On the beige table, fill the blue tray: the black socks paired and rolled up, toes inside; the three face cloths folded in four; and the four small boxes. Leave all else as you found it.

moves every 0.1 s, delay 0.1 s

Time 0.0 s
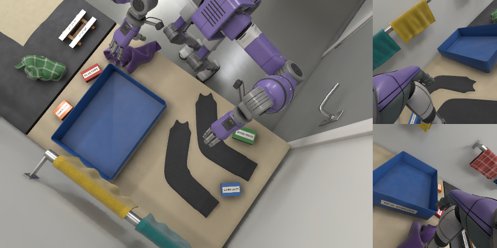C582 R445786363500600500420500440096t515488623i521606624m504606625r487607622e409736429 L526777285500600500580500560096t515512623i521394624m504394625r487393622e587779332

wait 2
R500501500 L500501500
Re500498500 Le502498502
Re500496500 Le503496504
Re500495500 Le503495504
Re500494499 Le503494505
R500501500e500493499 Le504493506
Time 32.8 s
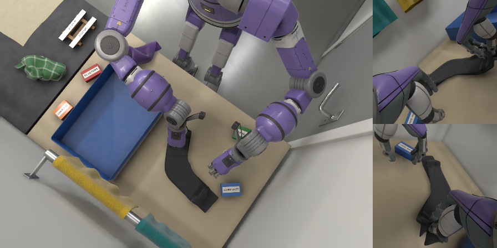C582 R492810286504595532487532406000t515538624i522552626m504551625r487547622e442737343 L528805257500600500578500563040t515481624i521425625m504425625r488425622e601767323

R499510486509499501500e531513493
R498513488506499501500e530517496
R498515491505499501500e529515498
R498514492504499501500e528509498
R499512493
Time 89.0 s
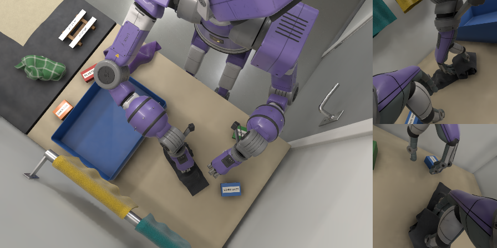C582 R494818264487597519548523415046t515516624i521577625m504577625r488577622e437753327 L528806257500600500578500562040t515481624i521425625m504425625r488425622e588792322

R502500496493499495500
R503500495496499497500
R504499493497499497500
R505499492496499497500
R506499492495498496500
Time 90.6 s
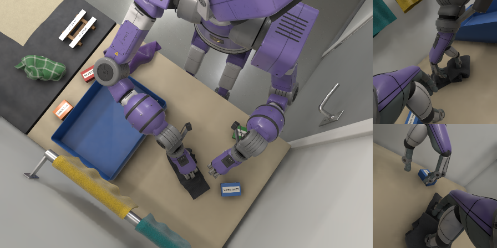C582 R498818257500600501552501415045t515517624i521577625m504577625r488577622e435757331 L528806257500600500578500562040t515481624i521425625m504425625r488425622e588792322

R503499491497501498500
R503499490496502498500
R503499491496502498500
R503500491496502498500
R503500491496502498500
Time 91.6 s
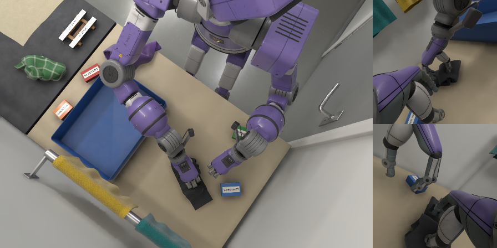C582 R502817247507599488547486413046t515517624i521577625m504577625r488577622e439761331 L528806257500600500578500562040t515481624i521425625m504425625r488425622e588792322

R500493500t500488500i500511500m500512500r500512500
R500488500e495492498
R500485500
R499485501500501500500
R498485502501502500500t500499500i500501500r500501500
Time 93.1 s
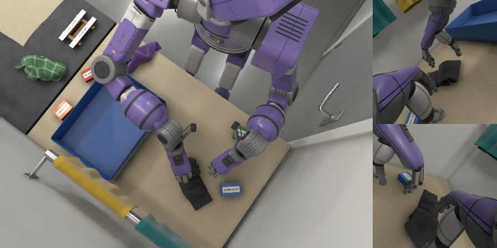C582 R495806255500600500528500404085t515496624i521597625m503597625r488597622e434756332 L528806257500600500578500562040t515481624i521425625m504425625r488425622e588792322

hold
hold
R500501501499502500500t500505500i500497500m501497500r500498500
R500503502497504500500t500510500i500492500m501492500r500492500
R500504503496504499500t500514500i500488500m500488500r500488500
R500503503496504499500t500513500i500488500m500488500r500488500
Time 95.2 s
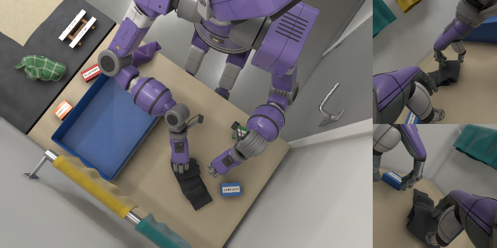C582 R495812259501597476503476403036t515522624i521573625m504573626r488573622e435770344 L528806257500600500578500562040t515481624i521425625m504425625r488425622e588792323

R500515500
R500515500
R501514500499500500500t500503500i500499500m500496499r500497500
R500509500498500500500t500505500i500496500m500494499r500495500
R500504500498500500500r500495500e499501501
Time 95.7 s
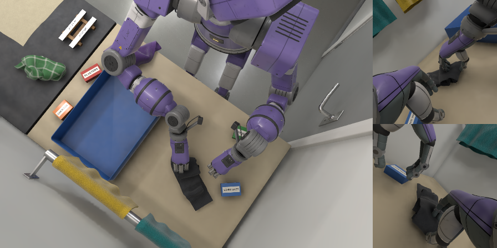C582 R495821259501597476503476403036t515521624i521573625m504572626r488573622e438773346 L528806257500600500578500562040t515481624i521425625m504425625r488425622e588791323

R500503500498500500500t500504500m500495500r500495500
R500502500498500500500t500503500i500496500m500496500r500495500
R500502500498500500500t500503500m500496500r500495500
R500502500498500500500t500504500i500496500m500496500r500495500
R500502499497500500500t500504500i500496500m500496500r500495500
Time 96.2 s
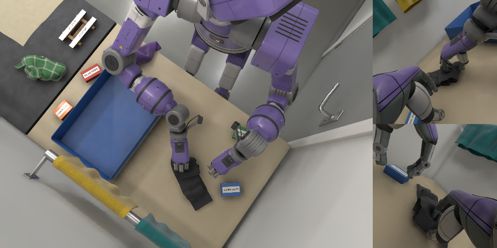C582 R495821259501596471503471404025t515527624i521568625m504565625r488565622e438774347 L528806257500600500578500562040t515481624i521425625m504425625r488425622e588792322

R500502499497500500500t500504500i500496500m500496500r500495500
R499502500498500500500t500504500i500496500m500496500r500494500
R499503500498500500500t500504500i500495500m500495500r500494500
R500503500498500500500t500505500i500495500r500494500
R500503500498500500500t500505500i500494500m500495500r500494500
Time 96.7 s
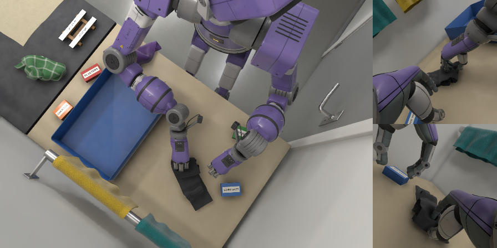C582 R495821258501594466503466406016t515532625i521564626m504560625r488556622e438775349 L528806257500600500578500562040t515481624i521425625m504425625r488425622e588792322

R500503499498500500500t500506500i500493500m500495500r500494500
R499503499498500500500t501507500i500493500m500495500r500494499
Rt501508499i500492499m500494500
Ri500491499m500494500
Rt500503499i500491499m500493499
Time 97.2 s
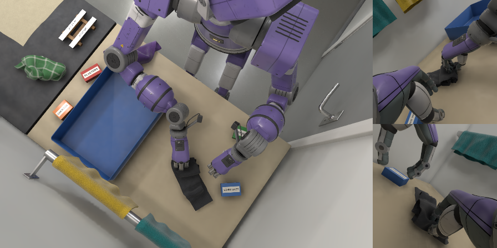C582 R495821258501593462504462408008t515535626i521559627m504556626r487549622e438776350 L528806257500600500578500562040t515481624i521425625m504425625r488425622e588792322

Rt500506499i500494499m500497499r500499500
Rt501519495i499489496m501494497
Rt503531488i499484493m501490495
Rt505539482i498481491m501487494
hold
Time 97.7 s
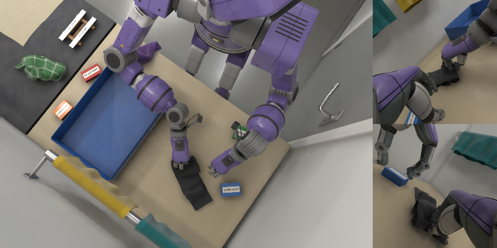C582 R495821257501592462504462408001t515536626i522551626m504553626r487548622e438776350 L528806257500600500578500562040t515481624i521425625m504425625r488425622e588792322

Rt504539482i496481491
hold
hold
hold
R499501501505499500500
R498498502509497501500
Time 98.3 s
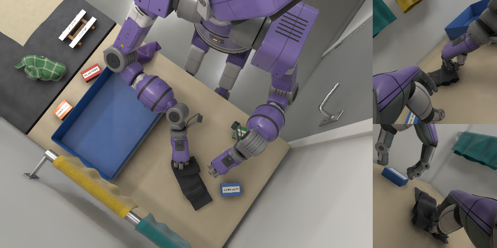C582 R495821258501593463504463407000t515538626i522554627m503553627r487548622e438776350 L528806257500600500578500562040t515481624i521425625m504425625r488425622e588792322

R498495502512495501500
R498492503515495501500
R498490504516494502500
R498490504516493503500
R497491505516494503500e494475480
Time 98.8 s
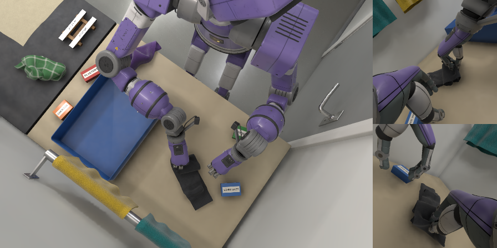C582 R494817260501599486514486402000t515538626i521553626m503553627r487547622e434767342 L528806257500600500578500562040t515481624i521425625m504425625r488425622e588792322

R497493506516494503500e497477481
R497494507516494503500e500480483
R497495507516494504500
R496495508515495505500
R496496508515495505500
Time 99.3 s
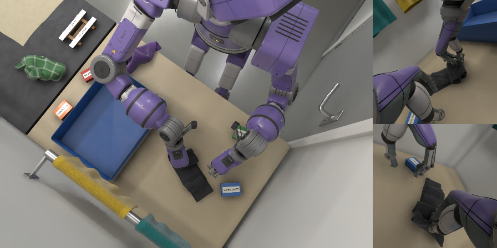C582 R492814265494599515524516404000t515538626i521553626m503552627r487547622e433756333 L528805257500600500578500562040t515481624i521425625m504425625r488425622e588792322

R497497508516494504500
R497497508516494504500
R496497508515495505500
R496497508515495505500
R497498507515494506500
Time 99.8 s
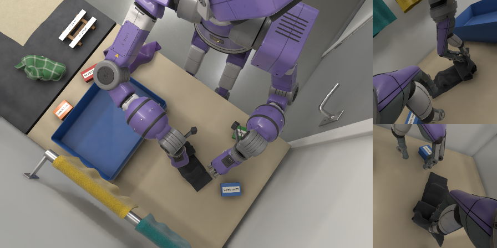C582 R489812271483589541531545416000t515538626i521553626m503552626r487547622e437750325 L528806257500600500578500562040t515481624i521425625m504425625r488425622e588792323

R498499506515494506500
R499499505514494507500
R499500505513493508500
R499501505513493508500
R499501504512493508500
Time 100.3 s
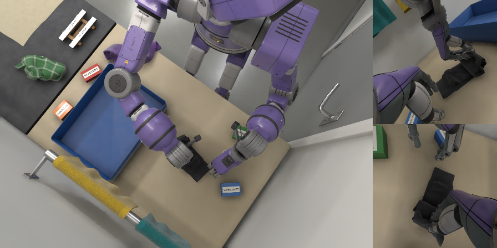C582 R488811274467573560533569435000t515538626i521553626m503552626r487547622e447747318 L528806257500600500578500562040t515481624i521425625m504425625r488425622e588792323

R500501503509495507500
R500500501506497505500
R500500501503498502500
hold
hold
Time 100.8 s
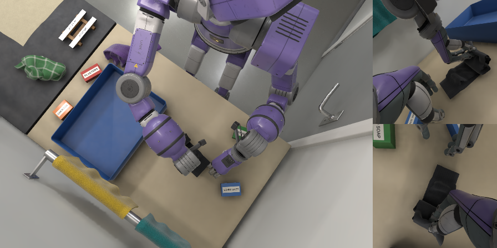C582 R487811276456562566531579447000t515538626i521553626m503552626r487547622e456746314 L528806257500600500578500562040t515481624i521425625m504425625r488425622e588792323

hold
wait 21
R497500502500498500500
R494500505500496500500
R491500508500494500500
R489499510499493499500e482497506
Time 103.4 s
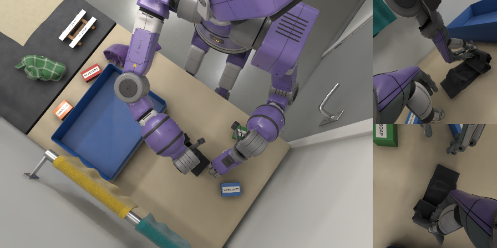C582 R486811277455562564532579447000t515538626i521553626m503552626r487547622e454746314 L528806257500600500578500562040t515481624i521425625m504425625r488425622e588792323

R488499511499492499500e480496507
R489499510499492499500
R492499508499494499500
R495500504500497500500
R499501500501498501500
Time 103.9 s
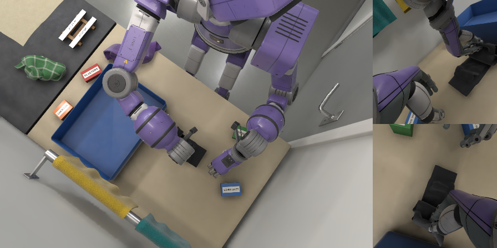C582 R480810281448564557540577450000t515538626i521553626m503552626r487547622e445745318 L528806257500600500578500562040t515481624i521425625m504425625r488425622e588792322

R504501496501498501500
R507501493502497501500
R508501491502497502500
R508502490502497502500
R508502491502497502500
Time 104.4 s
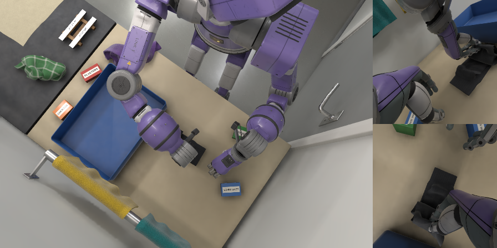C582 R482811279444561555541579454000t515538626i521553626m503552626r487547622e450745316 L528806257500600500578500562040t515481624i521425625m504425625r488425622e588792322

R508503492501497502500
R508503492501498501500
R508504491501498500500
R509505491500498500500
R509505492
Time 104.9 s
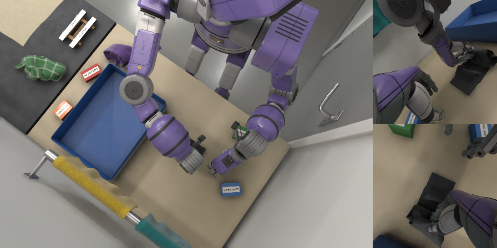C582 R486812274440559554541581459000t515538626i521553626m503552626r487547622e459745312 L528806257500600500578500562040t515481624i521425625m504425625r488425622e588792322

R508505493499499500500
R507506493
R507507493499499499500
R506508494498499498500
R505508495498499498500
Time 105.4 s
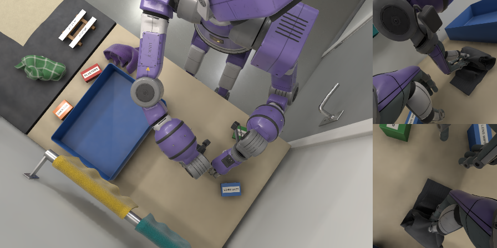C582 R490816270439559553543580459000t515538626i521553626m503552626r487547622e467747311 L528806257500600500578500562040t515481624i521425625m504425625r488425622e588792322

R504507495498499498500
R503505497
R501503499499500499500
R500501500
hold
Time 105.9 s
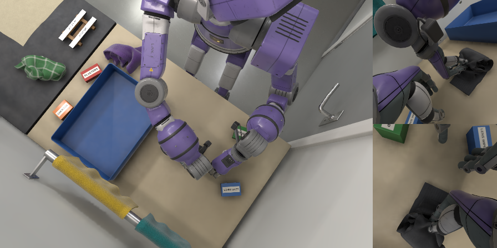C582 R492819268440563550545578457000t515538626i521553626m503552626r487547622e470748311 L528806257500600500578500562040t515481624i521425625m504425625r488425622e588792322

hold
hold
R500499499496500496500t503533485i498482492m501490495r500501500
R501499499492501492500t502518492i499494497m501498497r500507500
R500499499491501490500t500501498i500506500m501507499r500514501
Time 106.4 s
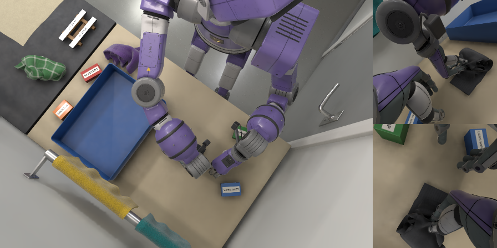C582 R492819268443567548548574453000t515538626i521553626m503552626r487548622e467748311 L528806257500600500578500562040t515481624i521425625m504425625r488425622e588792322

R500499500491500489500t500494499i500508499m501510499r500510500
R501499499491500489500t500492500i500508499m500509500r500508500
R501499499491500490500t500491500r500504500
R500499499491500490500t500497500i500502500m500501500r500503500
R500499500491500490500i500499500
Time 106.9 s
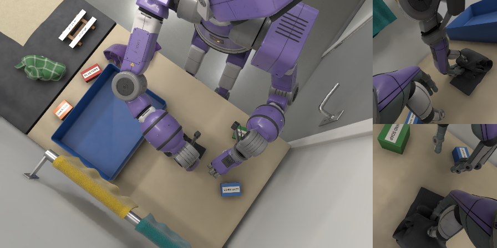C582 R494819267458584535561554442017t515531624i521563625m504563625r487561622e452750317 L528806257500600500578500562040t515481624i521425625m504425625r488425622e588792322

R500499500491501490500i500499500
R500500499491501490500t500498500i500503500m500503500r500503500
R501500499491500490500t500493500i500508500m500507500r500508500
R501500499491500489500i500507500m500507500
R501499499492500489500
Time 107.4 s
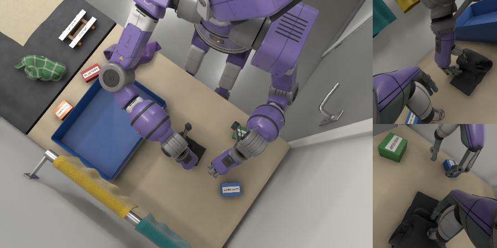C582 R495819266475595519568531434024t515527625i521566625m504566625r487567622e441754325 L528806257500600500578500562040t515481624i521425625m504425625r488425622e588792322

R501499499492501489500
R501500498492501489500
R501499498493500490500t500498500i500502500m500502500r500502500
R501496499495500494500t500493500i500508500m500507500r500507500
R500492500t500488500i500513500m500513500r500512500
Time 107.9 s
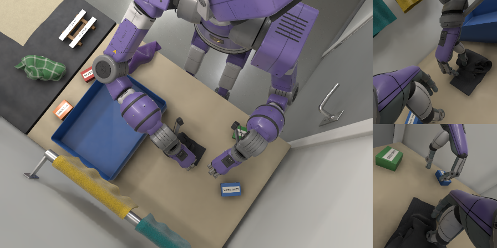C582 R496818265494600506572508431032t515523624i521570625m504570625r487571622e434759334 L528806257500600500578500562040t515481624i521425625m504425625r488425622e588792322

R501488500500500499500t500487500i500513500m500513500r500512500
R500485500r500509500
R498483501
R497483502499500499500t501500500i500499500m500499500r500501500
R495485505498501498500t500495500i500505500m500505500r500505500
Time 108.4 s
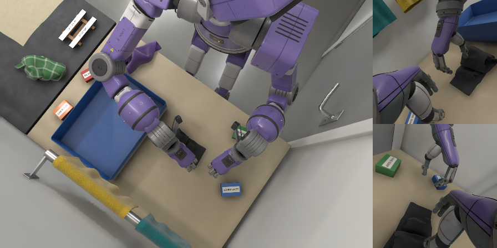C582 R495811265496600504572506431060t515510625i521584625m504584625r487585622e432757334 L528806257500600500578500562040t515481624i521425625m504425625r488425622e588792322

R493488507498501497500t500492500i500508500m500508500r500508500
R491490509497501497500r500507500
R490492511496501496500e484497517
R488493512496501496500
R488494511496501496500
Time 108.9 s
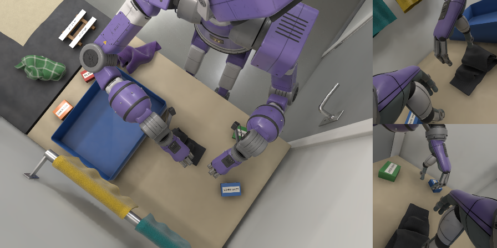C582 R491805269502600498570498429075t515502625i521592625m504592625r487592622e425755341 L528806257500600500578500562040t515481624i521425625m504425625r488425622e588792322

R491496508497501496500
R495498506498501498500
R498499503
hold
hold
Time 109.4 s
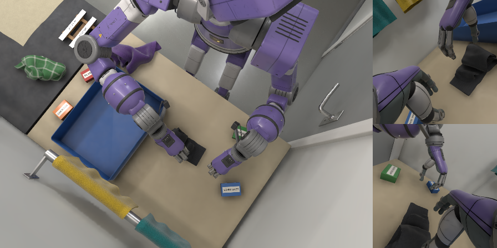C582 R488803272506600494569492428075t515502625i521592625m504592625r487592622e420755348 L528806257500600500578500562040t515481624i521425625m504425625r488425622e588792322

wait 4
R497502503500501499500t500502500i500498500m500498500r500498500
R494504507t500507500i500492500m500492500r500493500
R493505508500501500500t500511500i500488500m500488500r500489500
R493505508500502500500t500511500i500488500m500488500r500488500
R493505508t500510500i500488500m500488500r500488500
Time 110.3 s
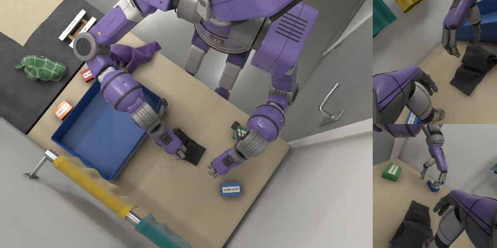C582 R486804275506600494568491427062t515507625i521585625m504585625r487586622e419755351 L528806257500600500578500562040t515481624i521425625m504425625r488425622e588792322

R493505508500501500500t500510500i500495500m500495500r500495500
R493505508500501500500t500502500i500495500m500495500r500495500
R493506508500502500500t500503500i500498500m500498500
R493505508
R494505508500502500500t501510498i500494499m500497499
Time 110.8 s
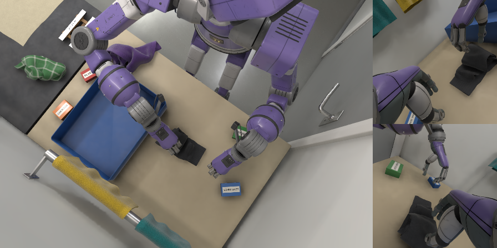C582 R482807279506600494566491425041t515518625i521573625m504574625r487574622e416756357 L528806257500600500578500562040t515481624i521425625m504425625r488425622e588792322

R494505508t500501500i500499500m500499500
R493506507500501500500t500501500i500501500m500501500
R496507504t500497501
R499510502t500499500m500501500
R500513500
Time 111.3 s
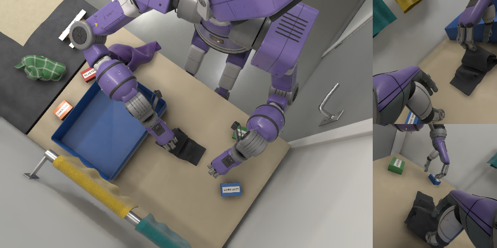C582 R479810282506600493564491424036t515521624i521572625m504573625r487574622e415757362 L528806257500600500578500562040t515481624i521425625m504425625r488425622e588792322

R500516500
R500517500
R500517500
R500513500
R500509500499501500500t500503500i500497500m500498500r500496500
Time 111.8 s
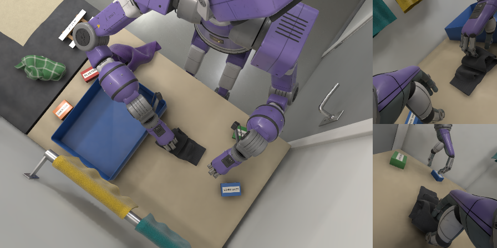C582 R479819283506600493564491424037t515521624i521573625m504573625r487574622e417760362 L528806257500600500578500562040t515481624i521425625m504425625r488425622e588792322

R500505500499501499500t500505500i500495500m500496500r500494500
R500503500498500498500r500494500
R500504500498500498500t500504500i500495500m500496501r500494500
R500504500498500498500t500504500i500495500m500496501r500494500
R499503500498500498500i500495500m500496500r500494500
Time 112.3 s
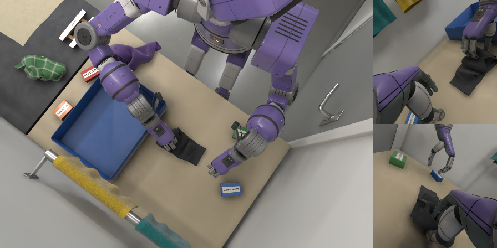C582 R480820282509599490564486424028t515526624i521569625m504569625r487567622e417761364 L528806257500600500578500562040t515481624i521425625m504425625r488425622e588792322

R500503500498500498500t500504500i500495500m500495500r500494500
R500504500498500498500t500504500i500494500m500495500r500494500
R500504500498500498500t500504500i500494500r500494500
R500504500498500498500t500504500i500493500m500495500r500494499
R499504500498500498500t500505500i500493499m500495500r500493499
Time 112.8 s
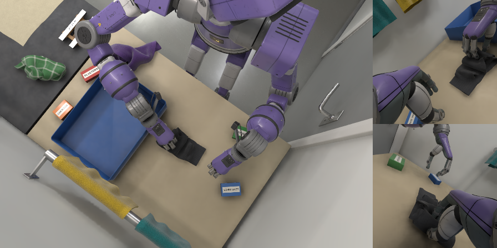C582 R480820281513598484563479425018t515530624i521563626m504563625r487558622e417762365 L528806257500600500578500562040t515481624i521425625m504425625r488425622e588792322

R499505500498500498500t500505500i500492499m500495500r500494499
R500505500498501498500t500506500m500495500r500495500
R500505500498501498500t500507499i499497499m500494500r501495500
R500505500498500498500t500503499m500494500r501495500
Rm500494499
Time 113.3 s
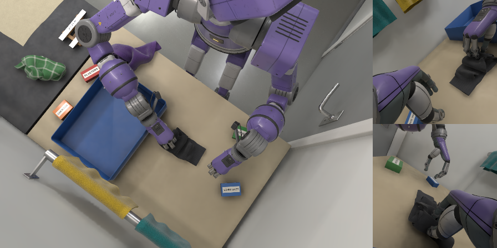C582 R481820280518596479561472426011t515532626i521558626m504558626r487551622e417762367 L528806257500600500578500562040t515481624i521425625m504425625r488425622e588792322

R499505501t501516495i500491497m500496497r500501499
Rt502528490i499485495m501494496
Rt504536485i499480492m501491495
hold
Rm500491496
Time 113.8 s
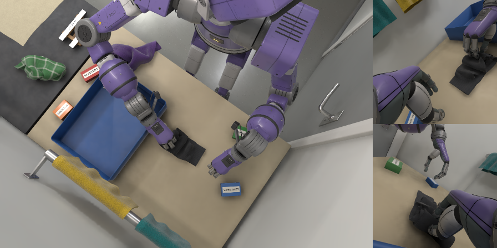C582 R481820280519596477561471427006t515536624i521557626m504557625r487552622e417762368 L528806257500600500578500562040t515481624i521425625m504425625r488425622e588792322

hold
Rt503532485m500490496
Rr500498500
hold
Ri496480492
Rr501497499
Rt503533485
hold
hold
Rr500497499
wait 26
R500502501504499503500 L501500499
